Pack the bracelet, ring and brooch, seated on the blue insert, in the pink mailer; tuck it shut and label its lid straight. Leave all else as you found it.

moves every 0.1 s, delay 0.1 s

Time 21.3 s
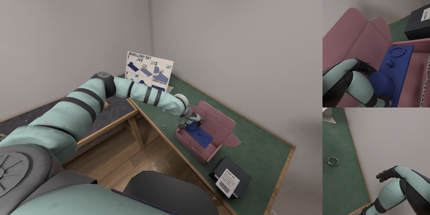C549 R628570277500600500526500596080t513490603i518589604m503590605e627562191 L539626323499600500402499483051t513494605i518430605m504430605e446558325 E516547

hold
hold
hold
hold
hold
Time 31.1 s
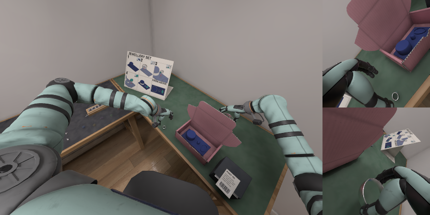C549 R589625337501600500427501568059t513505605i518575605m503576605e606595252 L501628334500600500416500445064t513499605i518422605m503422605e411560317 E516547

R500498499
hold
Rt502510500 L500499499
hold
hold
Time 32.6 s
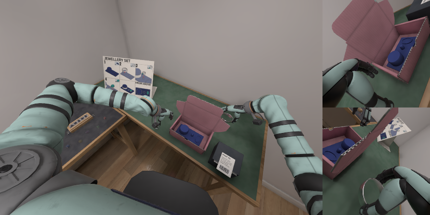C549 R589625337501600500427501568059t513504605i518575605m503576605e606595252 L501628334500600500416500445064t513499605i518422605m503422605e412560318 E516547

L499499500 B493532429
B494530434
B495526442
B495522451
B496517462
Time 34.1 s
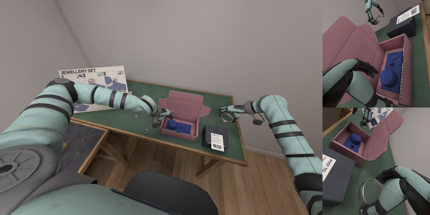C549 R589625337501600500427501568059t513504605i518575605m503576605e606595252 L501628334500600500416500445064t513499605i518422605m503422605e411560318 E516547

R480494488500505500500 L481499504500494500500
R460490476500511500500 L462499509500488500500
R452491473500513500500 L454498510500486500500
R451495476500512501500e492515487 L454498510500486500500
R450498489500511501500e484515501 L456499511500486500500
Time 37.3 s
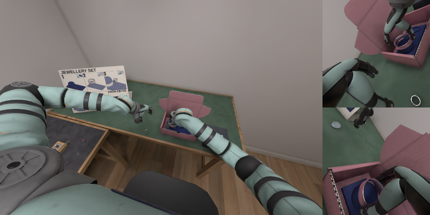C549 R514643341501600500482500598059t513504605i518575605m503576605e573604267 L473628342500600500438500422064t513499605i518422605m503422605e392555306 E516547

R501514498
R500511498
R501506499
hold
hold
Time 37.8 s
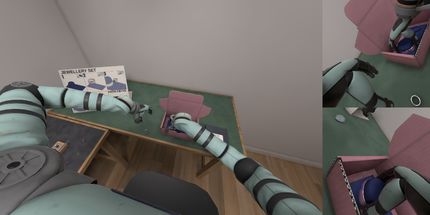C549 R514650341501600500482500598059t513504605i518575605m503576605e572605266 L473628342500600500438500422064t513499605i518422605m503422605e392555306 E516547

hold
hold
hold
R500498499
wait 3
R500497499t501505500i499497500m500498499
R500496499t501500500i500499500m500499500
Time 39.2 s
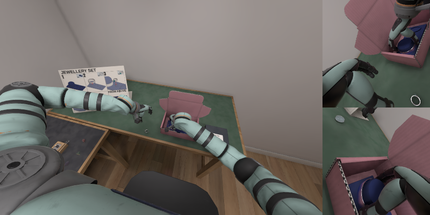C549 R514649341501600500482500598064t513502605i518578605m503579605e572605266 L473628342500600500438500422064t513499605i518422605m503422605e392555306 E516547

R501486499t500497500
R501476499
R501467499
R500461499t500499500e505487512
R500462499e510479517
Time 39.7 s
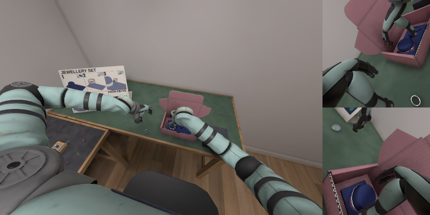C549 R514637341500600500482500598070t513498605i518581605m503581605e573604267 L473628342500600500438500422064t513499605i518422605m503422605e392555306 E516547

R501476499e508484512
hold
R501498498
hold
R504498497 L501499498500498500500t500497500i500503500m500503500
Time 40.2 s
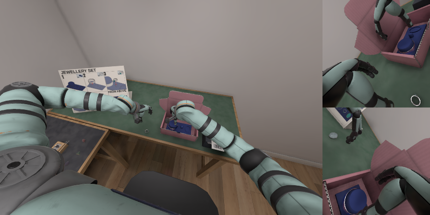C549 R514629341501600500482500598071t513497605i518581605m503581605e576598272 L473628342500600500438500422064t513499605i518422605m503422605e392555306 E516547

R518495489500501500500 L500505494500489500500t500492500i500509500m500508500
R533491480 L500511489500480500500t500488500i500512500m500512500
R540489476500501500500 L500512487501476500500t500488500i500512500m500512500
R542488475500502500500 L500512487501475500500t500490500i500505500m500505500
R542489476 L500513488500474500500t500497500i500505500m500505500e513524504
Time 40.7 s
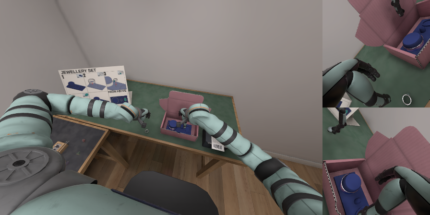C549 R528626333500600501484500599071t513497605i518581605m503581605e586600265 L472634338500600500464500407039t513487605i518436605m503435606e394562306 E516547

R541489476499501500500 L500514488500474500500t499497500e516524505
R540489476499502500500 L499514488501475501500t500499500m500502500
R537490478 L499513489501477501500t500494499i500505499m500503499
R524493486 L500507492500485501500t500499500i500501500m500501500
R509497494 Li500499500
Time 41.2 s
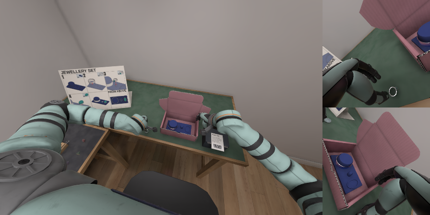C549 R549621321500600501487499599071t513497605i518581605m503581605e604598251 L471641332501600500509500400028t513481604i518441605m504439605e401575307 E516547

hold
hold
hold
L500499499
L500504499
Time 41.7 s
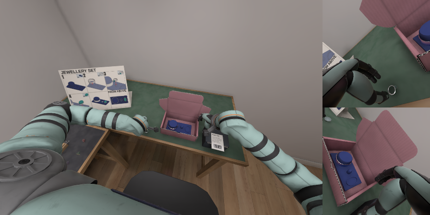C549 R550621320500600500487500599071t513497605i518581605m503581605e606597249 L472641332500600500511500401030t513482605i518439605m504439605e402577307 E516547

L500514499
L500521499
L500522499501500499500
L500518499
L500511499e503504500
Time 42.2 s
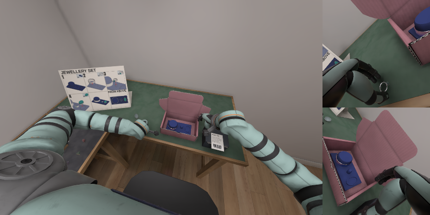C549 R549621321500600500487500599071t513497605i518581605m503581605e606597249 L472651332500600500511500401031t513482605i518439605m504439605e403582305 E516547

L500505498
R500498499
L499502499
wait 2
L500501499t500495500i500505500m500506500
L500500499t500489500i500511500m500511500
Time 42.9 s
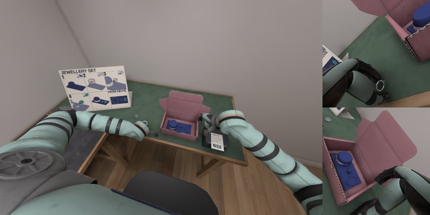C549 R549620321500600500487500599071t513497605i518581605m503581605e605597250 L471653332501600501510501401030t513482604i518439605m504439605e404583306 E516547

Lt500497500i500501500m500501500
L499500500500499500500t501494499i500501499m500500499
Lt501494499i500501500m500501500
Lm500503500
Lm500502500
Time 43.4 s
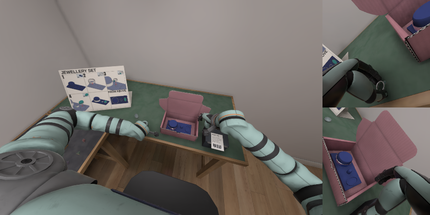C549 R549620321500600500487500599071t513497605i518581605m503581605e605597250 L472653332501600500511500401020t513478605i518445605m504444605e404583306 E516547

hold
L500499499501501500500
hold
hold
R497499488 L499494500
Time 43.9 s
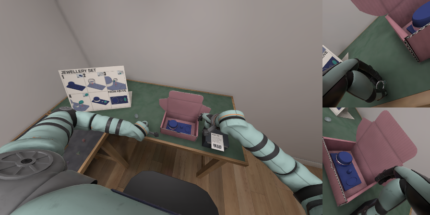C549 R549620321500600500487500599071t513497605i518581605m503581605e605597250 L472653332501600501510501401018t513476605i518446606m504446605e404583305 E516547

R493499476500501501500 L500487500
R492498471 L502474499501502500500
R492499473 L506463500501505500500
R495499484 L517464503500513501500
R499499494 L528470506500523501500e509477515
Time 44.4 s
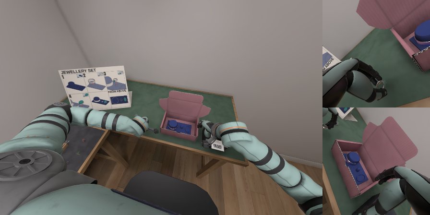C549 R546620309499600500487500599071t513497605i518581605m503581605e607600244 L474641333501600502504502400017t513476605i518445606m504446605e402578307 E516547

L536475507500529500500
L540477506499531500500
L543481504500531500500
L544486502500531499500
L545492501500532499500
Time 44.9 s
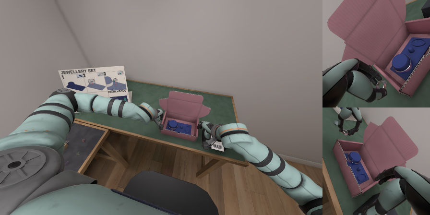C549 R546621309499600500487500599071t513497605i518581605m503581605e607600243 L495629336500600501451501413017t513476605i518445606m503446605e409568314 E516547

L546497501500532499500
L546499501500531500500
L546501501500531500500e538489513
L542505500500528499500
L535510500500524499500t499498500i499503499
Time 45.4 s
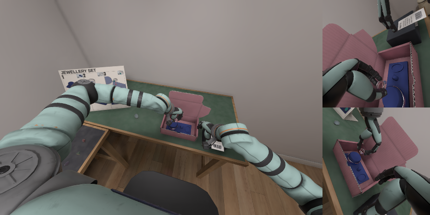C549 R546621309500600500487500599071t513497605i518581605m503581605e606600244 L519629337499600501411500455017t513476605i518445606m503446605e426564322 E516547

L522522500500516499500
L510530500500507499500
L503521499500502499500
Lt501497499i500501500
hold
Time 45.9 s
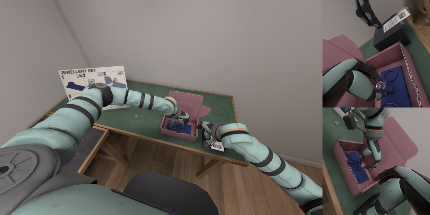C549 R546621308499600500487500599071t513497605i518581605m503581605e606600243 L528640337500600500404500473018t512476605i517446605m503446605e438568322 E516547

L499499499
hold
hold
R499499500 L499499499
R498499500 L498499499
R498499499
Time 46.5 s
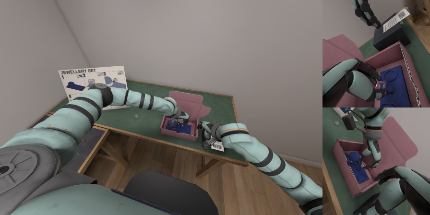C549 R546621309499600500487500599071t513497605i518581605m503581605e606600244 L528640337501600500404501473018t512476605i517445606m503446605e438568322 E516547

hold
hold
L500507499500501500500
L500515499
L499515499
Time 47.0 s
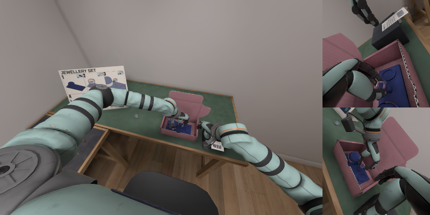C549 R546621309499600500487500599071t513497605i518581605m503581605e606600244 L528643337501600500403501474018t512476605i517445606m503446605e438569322 E516547

L499511499
L499510499
L499510499
L499505499
hold
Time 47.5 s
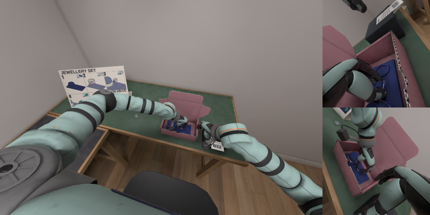C549 R546621309499600500487500599071t513497605i518581605m503581605e606600244 L527650337500600500403501474018t513476605i517445606m503446605e439574321 E516547

hold
Lt500499500
L500497499t500501500i500501500m500501500
Li500499500m500499500
Lt500502500i500498500m500498500
L499498499t500502500i500497500m500497500
L499497499t500503500i500496500m500496500
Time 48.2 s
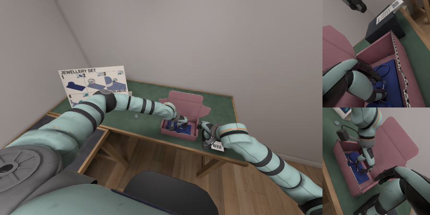C549 R546621309499600500487500599071t513497605i518581605m503581605e606600244 L528650337501600500403501474020t512477605i518444606m503445605e439574321 E516547

L499493499
L499486499
L500475499500501501500
L500466499
L499461499500500500500
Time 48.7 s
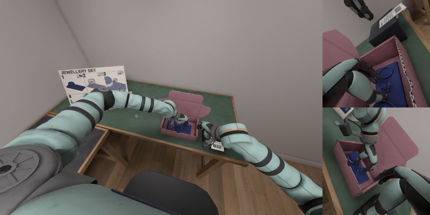C549 R546621309499600500487500599071t513497605i518581605m503581605e606600244 L528643337500600500403500475027t512480605i518440606m503441605e438570322 E516547

L499462499
L499476499
L500491499
hold
hold
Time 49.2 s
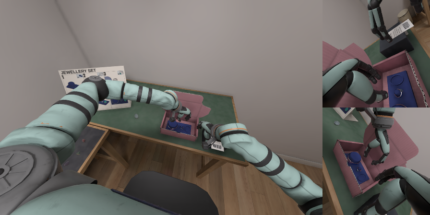C549 R546621309499600500487500599071t513497605i518581605m503581605e606600244 L528629337500600500403500475027t512480605i518440606m503441605e436561324 E516547

L479498500500488500500t501502500i500499500m500499500
L459497501500476500500t501507500i500494500m500493500
L452498502500472500500t500512500i500489500m500488500
L452499504500471500500
L453500506500471500500
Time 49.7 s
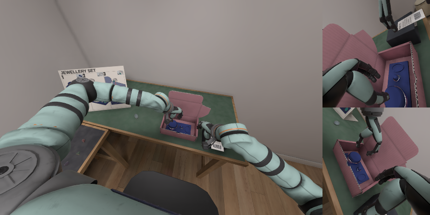C549 R546621308499600500487500599071t513497605i518581605m503581605e606600244 L514629338500600500414500448039t513486605i518435606m503434606e423562321 E516547

L454501508500472500500
L455502510500472500500e474501488
L455504512499471501500e478497490
L456505514499471501500
L457506516500472501500
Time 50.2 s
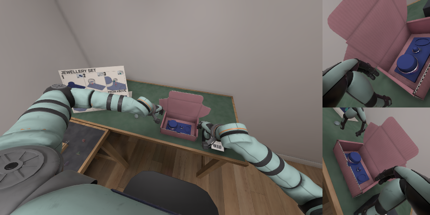C549 R546621309499600500487500599071t513497605i518581605m503581605e606600244 L489630344501600500454500411050t512492605i518429606m503429605e407564315 E516547

L458508519500472501500
L459510520500471501500
L460511521500471501500
L460511522500471501500
L460511521500471501500
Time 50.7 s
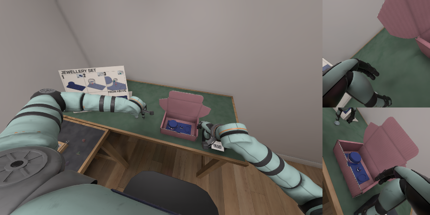C549 R546621309499600500487500599071t513497605i518581605m503581605e606600244 L466635354501600499506499400051t512492605i518429606m503429605e400565310 E516547

L463509520501473500500e501502500
L477506511501484500500
L492501503500495501500
L499499499500499501500
hold
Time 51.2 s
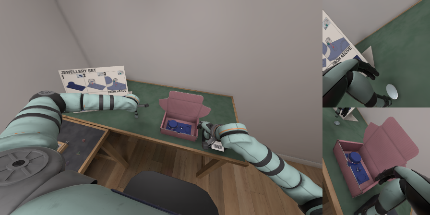C549 R546621309499600500487500599071t513497605i518581605m503581605e607600244 L451640362501600500541499409051t512492605i518429606m503429605e399566309 E516547

hold
hold
hold
L500506499
L500513499500499500500
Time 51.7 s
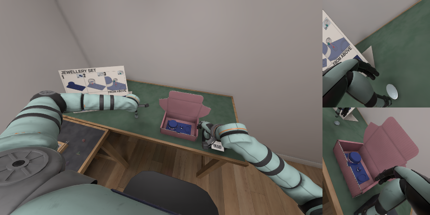C549 R546621309499600500487500599071t513497605i518581605m503581605e606600244 L451640362500600500541500409051t512492605i518429606m503429605e399566309 E516547

L500516499
L499516500
L499516499
L499515498500499500500
L499508499
